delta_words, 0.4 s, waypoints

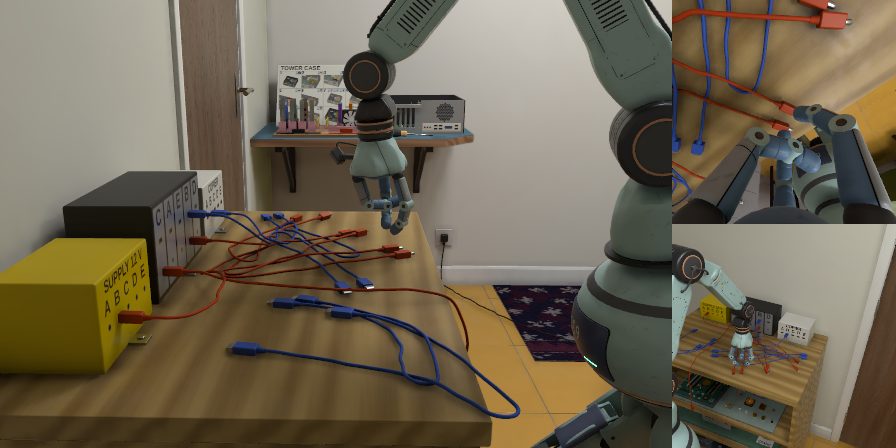R 80 290 1057, 11 99 4, 95 -11 31, 31, tips 0 29 102, 18 10 147, -19 11 146. Base. Camera 1160, 0 26 96, 100 1 0

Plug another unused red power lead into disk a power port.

R left 4 down 35 near 1 tipaway 0 close 1t500500498i500500499m500499500 B500500500
